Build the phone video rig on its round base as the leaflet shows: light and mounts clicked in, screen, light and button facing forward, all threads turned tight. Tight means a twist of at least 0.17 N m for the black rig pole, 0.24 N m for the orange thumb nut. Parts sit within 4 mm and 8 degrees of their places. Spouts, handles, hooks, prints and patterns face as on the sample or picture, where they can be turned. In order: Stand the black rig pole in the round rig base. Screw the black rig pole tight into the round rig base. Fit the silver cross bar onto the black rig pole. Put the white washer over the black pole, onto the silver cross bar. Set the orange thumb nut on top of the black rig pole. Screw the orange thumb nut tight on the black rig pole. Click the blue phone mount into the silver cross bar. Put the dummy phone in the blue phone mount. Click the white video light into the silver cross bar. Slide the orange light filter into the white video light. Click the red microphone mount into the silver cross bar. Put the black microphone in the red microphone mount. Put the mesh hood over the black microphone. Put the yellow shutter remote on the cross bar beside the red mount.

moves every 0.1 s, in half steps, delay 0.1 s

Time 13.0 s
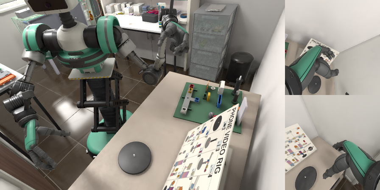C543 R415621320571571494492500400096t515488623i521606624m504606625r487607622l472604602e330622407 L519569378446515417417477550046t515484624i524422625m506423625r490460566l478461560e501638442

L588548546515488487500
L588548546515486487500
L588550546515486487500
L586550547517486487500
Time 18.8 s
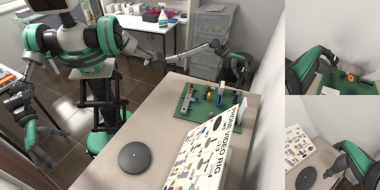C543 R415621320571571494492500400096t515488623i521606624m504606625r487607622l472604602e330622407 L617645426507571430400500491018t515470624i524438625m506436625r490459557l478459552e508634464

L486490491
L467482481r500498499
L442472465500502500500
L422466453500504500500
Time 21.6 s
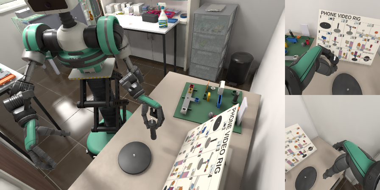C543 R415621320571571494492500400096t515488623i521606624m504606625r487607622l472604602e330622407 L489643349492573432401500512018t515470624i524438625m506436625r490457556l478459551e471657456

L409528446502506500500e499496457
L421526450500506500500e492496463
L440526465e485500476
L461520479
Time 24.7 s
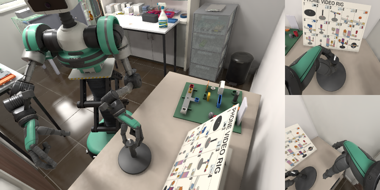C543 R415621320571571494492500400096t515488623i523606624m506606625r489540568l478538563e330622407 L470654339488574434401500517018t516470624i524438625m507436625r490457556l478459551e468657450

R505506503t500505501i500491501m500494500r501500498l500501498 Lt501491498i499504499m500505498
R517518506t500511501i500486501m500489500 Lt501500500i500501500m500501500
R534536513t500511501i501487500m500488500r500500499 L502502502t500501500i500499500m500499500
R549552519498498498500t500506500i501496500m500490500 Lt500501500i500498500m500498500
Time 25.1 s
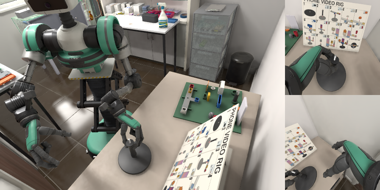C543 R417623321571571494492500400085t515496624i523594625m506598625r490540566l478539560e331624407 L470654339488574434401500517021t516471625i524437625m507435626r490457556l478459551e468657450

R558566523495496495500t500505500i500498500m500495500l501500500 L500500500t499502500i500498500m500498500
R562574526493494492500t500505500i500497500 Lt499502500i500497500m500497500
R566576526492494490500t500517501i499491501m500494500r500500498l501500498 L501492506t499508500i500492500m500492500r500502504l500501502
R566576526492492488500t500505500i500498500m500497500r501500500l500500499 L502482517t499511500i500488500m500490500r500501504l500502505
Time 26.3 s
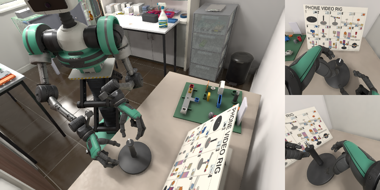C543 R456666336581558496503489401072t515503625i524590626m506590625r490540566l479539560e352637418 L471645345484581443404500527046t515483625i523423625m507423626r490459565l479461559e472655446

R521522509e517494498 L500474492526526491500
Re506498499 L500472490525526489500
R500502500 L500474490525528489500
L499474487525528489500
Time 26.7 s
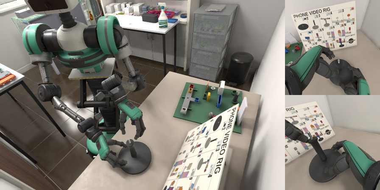C543 R460671337581558496503489401072t515503625i524590626m506590625r490540566l479539560e354637418 L471640344482591462410500544046t515483625i523423625m507423626r490459566l478461559e476651436

R500500500 L499476485523526487500
L496482481523526487500
L496492481522526484500
L496502481522526484500
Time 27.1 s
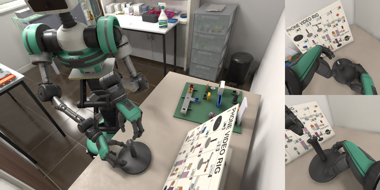C543 R460671337581559496503489401072t515503625i524590626m506590625r490540566l479539560e355637418 L470637341485597482420499561046t515483625i523423625m507423626r490459566l478461559e480645426

L498512483520526484500
L497516485518526483500e520480484
L497514487514522485500
L498510491508516490500
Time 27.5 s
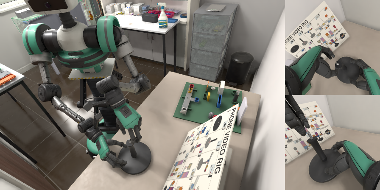C543 R460671337581558496503489401072t515503625i524590626m506590625r490540566l479539560e355637418 L470639339495600497433499574046t515483625i523423625m507423626r490459566l478461559e483641421

L499506496506508493500
hold
L498500500
hold
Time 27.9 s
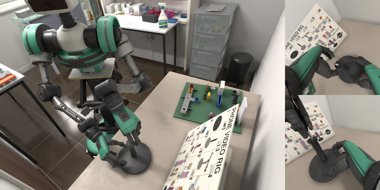C543 R460671337581558496503489401072t515503625i524590626m506590625r490540566l479539560e355637418 L470641338500600501437499577046t515483625i523423625m507423626r490459566l478461559e483640421

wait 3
R500506500 L500514500
R500514500e501496496 L500528500498502502500
R500518502e499496496 L500538500
R496518499e499496496 L500534500498500500500
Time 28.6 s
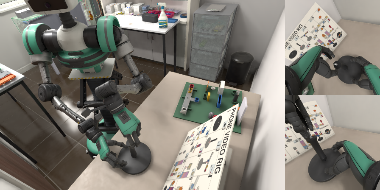C543 R460673337581558496503489401072t515503625i524590626m506590625r490540566l479539560e355636417 L470644338499600500437499578046t515483625i523423625m507423626r490459566l478461559e484642424

R496514499e498496498 L503524495
R496516501e498498498 L510510490
R498514502t496500500 L526502493
Rt494500499 L539500498
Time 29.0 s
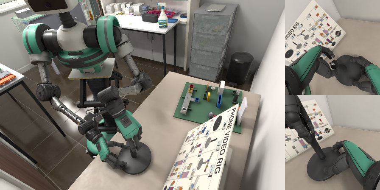C543 R459674337582558496503489401072t520504625i524590626m507591625r490540566l479539560e354635416 L471648337499600500437500578047t515485625i523423625m507423626r490459566l478461559e484642425

Rt492500499 L545500489
L540500474t499494499
Rt491499499 L519500459t501492499
Rt490499500m499498500 L498500454t503491499
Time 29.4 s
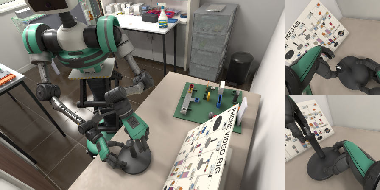C543 R459674337581558496503489401072t519504624i524590626m507591625r490540566l479539560e354636416 L479648334499600500437500578050t511488624i523423625m507423626r490459566l478461559e486640424

Rt489499500 L475498462t506493500
Rt489499500 L460500477t508498501
Rt488499499 L457500501t508503501
Rt487499499 L461502520t505507501
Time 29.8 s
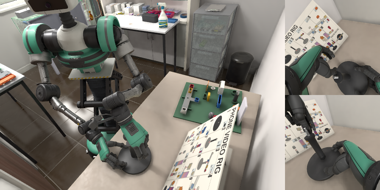C543 R459674337582558496503489401072t519503625i524590626m506590625r490540566l479539560e354635416 L474648328499600500437500578037t515475623i523423625m507423626r490459566l478461559e482639419

L478502536t502510501
Rt486500499 L497502542t498511501
Rt485500499 L521502537500500500500t495510501
Rt485500498 L537502526t493506501
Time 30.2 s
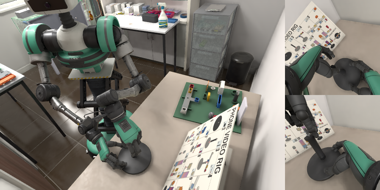C543 R459674337582557496503489401072t518504625i524590626m506590625r490540566l479539560e354635416 L470648334499600499437500578046t522484624i523423625m507423626r490459566l478461559e483642424

Rt485499498 L544502505t492502500
Rt485499498 L540500484t493497500
Rt484498498 L528500465t496495500
Rm500501500 L509500457t499492500
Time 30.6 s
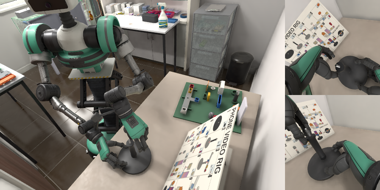C543 R459674338582557497503490401071t517504624i524590626m506590625r490540566l479539560e354635416 L478648335499600499437500578053t512491625i523423625m507423626r490459566l478461559e486641424

Rt484498498 L486500460t502491500
L468500469t507492500
Rt484498498 L456502486t509497500
Rt484498498 L454502506t511503501e488504497
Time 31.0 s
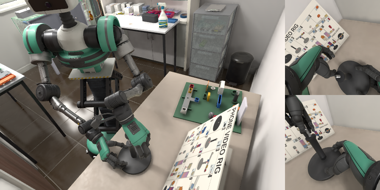C543 R459674337582557497503490401072t516504624i524590626m506591625r490540566l479539560e354635416 L476648328500600499437500578038t509476623i523423625m507423626r490459566l478461559e482640419

L465504529t508508501
Rt483498498 L482504543t504513502
L507504544t498513501
R494516499 L527502535t494511501
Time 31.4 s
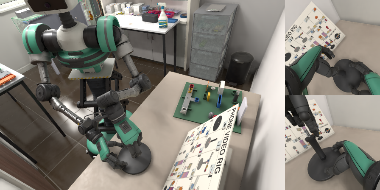C543 R459674337582557497503490401072t516504624i524590626m506591625r490540566l479539560e354635416 L470649333499600499437500578042t523480624i523423625m507423626r490459566l478461559e483642423

L542502515t492506500
Rt482498497 L544502495t492500500
L534502475t493496500
Rt482497497 L519502461t496493500
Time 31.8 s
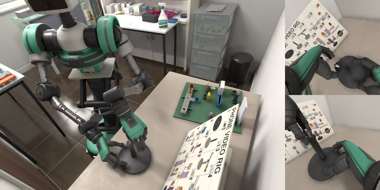C543 R459673337582557497503490401071t516504624i524590626m506591625r490540566l479539560e354635416 L477649336499600499437500578055t514493624i523423625m507423626r490459566l478461559e486641425

L497502458t500491500
L481500463t504490500
L479502475t508493500
Lt511497501
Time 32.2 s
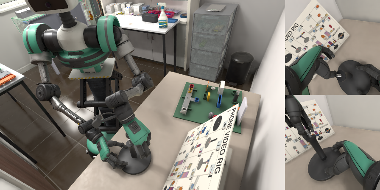C543 R459673337582557497503490401072t515504624i524590626m506591625r490540566l479539560e354635416 L478649329500600500437500578042t506480623i523423625m507423626r490459566l478461559e484639420

Rt482497497 Lt510502501
Lt507504501
Lt504505501
Lt502506501
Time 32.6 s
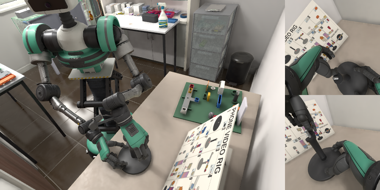C543 R460673337582557497503490401072t515503624i524590626m506591625r490540566l479539560e354635416 L476649328499600499437500578041t517478624i523423625m507423626r490459566l478461559e483639420

Lt501506501
Lt500507500
Lt499508500
Rt482498498 L494502501t499509500
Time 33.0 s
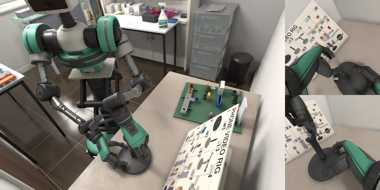C543 R460673337582557497503490401073t515503624i524590626m506591625r490540566l479539560e354635416 L476649328499600499437500578041t518479624i523423625m507423626r490459566l478461559e483639420

R494516499t482499498 L479502504t498509501
R494514499e498500500 L463502508t498510501
Rt483499497e498500500 L460504522t497512501
L474504535t495514500
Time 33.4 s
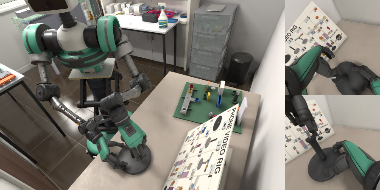C543 R460673337582557497503490401073t515503625i524590626m506591625r490540566l479539560e354634415 L472649328499600499437500578042t519480624i523423625m507423626r490459566l478461559e481640420

Rt483500497 L495502542t494510500
Rt484500498 L516500538t494505499
R494514499497500503500 L532500523t498497500
L539502508t501493500
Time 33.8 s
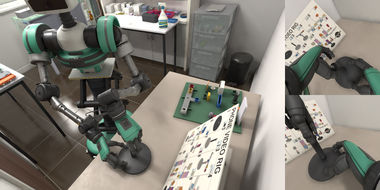C543 R460673337582557496503490401072t514504624i524590626m506591625r490540566l479539560e354635415 L472649336499600499437501578054t513492624i523423625m507423626r490459566l478461559e484643426

Rt485499498 L535502487t502493500
L529502471t502495500
L513500460t502494500
Rt486499498 L495500456t504492500
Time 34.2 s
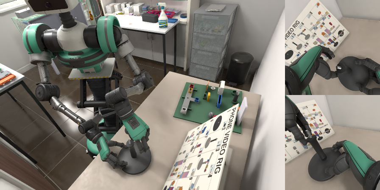C543 R460673337582557496503490401071t514504624i524590626m506591625r490540566l479539560e354635415 L479649334500600500437500578051t511488624i523423625m507423626r490459566l478461559e485641424

L473500464t506493500
Rt487498498 L460502475t509497500
L466502478t509502501e486494481
L478502481t506507501e491492484
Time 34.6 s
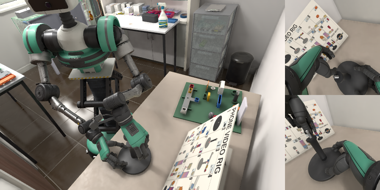C543 R459673337582557497503490401072t514503624i524590626m506591625r490540566l479539560e354635415 L474649327499600499437500578037t515475623i523423625m507423626r490459566l478461559e482639419

Rt487499498 L477500495t501506501
L466500515t498504500
Rt488499498 L468502536t497502500
L480500545t497501500
